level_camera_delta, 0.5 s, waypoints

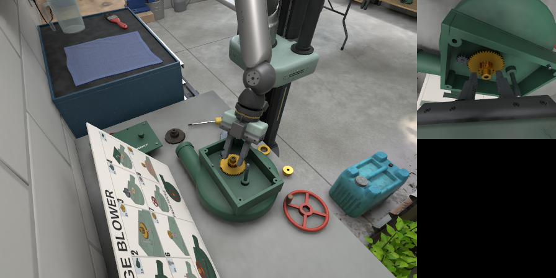R 59 522 403, -25 90 -37, 83 0 -56, 34. Camera 629, -1 74 67, 100 2 0

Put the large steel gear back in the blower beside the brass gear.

R501461510502516497500
